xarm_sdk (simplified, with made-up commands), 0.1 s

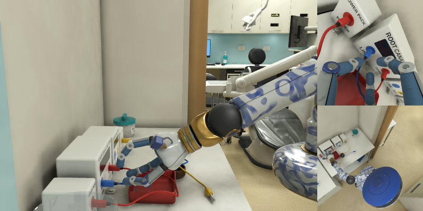R 602 423 971, 85 11 -51, 36 -84 41, 31, tips 0 -24 146, 20 12 146, -20 12 146. Base. Camera 384 1070 1269, 21 -96 -20, -98 -22 0
arm.set_servo_cartesian([602.4, 422.9, 970.8, 141.2, -48.8, 54.4])
arm.set_gripper_position(186)
arm.move_thumb(0.0, -23.9, 146.4)
arm.move_index(20.3, 11.5, 146.1)
arm.move_middle(-20.3, 11.7, 146.4)
base.move(0.0, 0.0, 0.0)

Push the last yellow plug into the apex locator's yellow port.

arm.set_servo_cartesian([589.8, 411.2, 972.0, 142.4, -48.0, 62.2])
arm.set_gripper_position(187)
arm.move_thumb(0.0, -24.1, 146.3)
arm.move_index(20.4, 11.5, 146.1)
arm.move_middle(-19.9, 11.6, 146.3)
